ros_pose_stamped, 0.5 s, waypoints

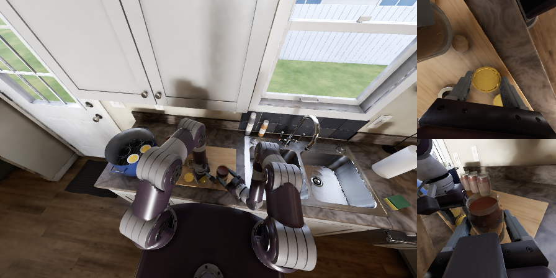R 382 -39 115, 68 68 -26, 71 -71 0, 75. L 373 96 45, 1 0 -100, -70 72 0, 61. Base. Camera 20 9 903, 62 8 -78, 12 -99 0
right_pose: {position: {x: 0.3821, y: -0.0390, z: 0.1154}, orientation: {x: -0.735, y: -0.303, z: -0.560, w: 0.233}}
right_gripper: {position: 0.0747}
left_pose: {position: {x: 0.3726, y: 0.0964, z: 0.0447}, orientation: {x: -0.375, y: 0.927, z: -0.001, w: 0.002}}
left_gripper: {position: 0.0609}
base: {forward: 0.0000, left: 0.0000, turn_left: 0.000}

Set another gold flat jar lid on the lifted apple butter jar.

right_pose: {position: {x: 0.3812, y: -0.0392, z: 0.1170}, orientation: {x: -0.733, y: -0.302, z: -0.563, w: 0.234}}
right_gripper: {position: 0.0642}
left_pose: {position: {x: 0.3734, y: 0.0872, z: 0.1637}, orientation: {x: -0.536, y: 0.844, z: -0.002, w: 0.002}}
left_gripper: {position: 0.0502}
base: {forward: -0.0002, left: 0.0002, turn_left: 0.000}
